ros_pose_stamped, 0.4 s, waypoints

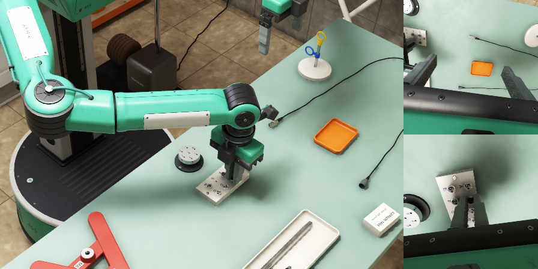R 676 -142 36, 1 -1 -100, 100 0 1, 11. L 611 71 270, 0 0 -100, 0 100 0, 110. Camera 1256 -955 1150, -45 54 -71, 74 67 4
right_pose: {position: {x: 0.6764, y: -0.1424, z: 0.0363}, orientation: {x: 0.706, y: 0.708, z: 0.000, w: 0.005}}
right_gripper: {position: 0.0106}
left_pose: {position: {x: 0.6106, y: 0.0708, z: 0.2705}, orientation: {x: 0.000, y: -1.000, z: -0.001, w: 0.001}}
left_gripper: {position: 0.1100}

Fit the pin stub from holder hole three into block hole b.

right_pose: {position: {x: 0.6745, y: -0.1432, z: 0.0342}, orientation: {x: 0.707, y: 0.708, z: 0.001, w: 0.005}}
right_gripper: {position: 0.0000}
left_pose: {position: {x: 0.6107, y: 0.0708, z: 0.2705}, orientation: {x: 0.000, y: -1.000, z: -0.001, w: 0.000}}
